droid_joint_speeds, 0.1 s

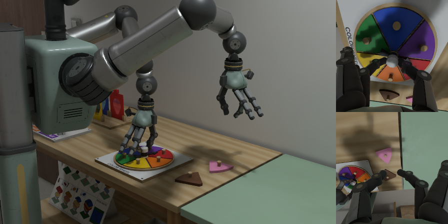R joints 133 32 -131 95 -72 34 -137, 562 -250 218, 0 0 -100, 21 -98 0, 24, tips 0 -21 144, 23 103 129, 0 20 147, -23 103 129. L joints 112 4 -114 120 -58 12 40, 345 -24 56, -7 -2 -100, 96 28 -7, 21, tips 0 21 145, 23 -90 140, 0 -18 146, -23 -86 142. Torso joints 624. Base. Camera -364 -1404 664, 48 82 -29, 86 -51 0

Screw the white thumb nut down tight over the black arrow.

[0.00, 0.00, 0.00, 0.00, 0.00, 0.00, 0.00, 0.81, 0.000, 0.000, 0.000, 0.000, 0.000, 0.000, 0.000, 0.000, 0.000, 0.000, 0.000, 0.000, 0.16, -0.19, -0.13, -0.08, 0.11, 0.18, -2.14, 0.95, 0.000, 0.000, 0.000, 0.000, 0.000, 0.000, 0.000, 0.000, 0.000, 0.000, 0.009, 0.004, 0.001, 0.000, 0.000, 0.00]
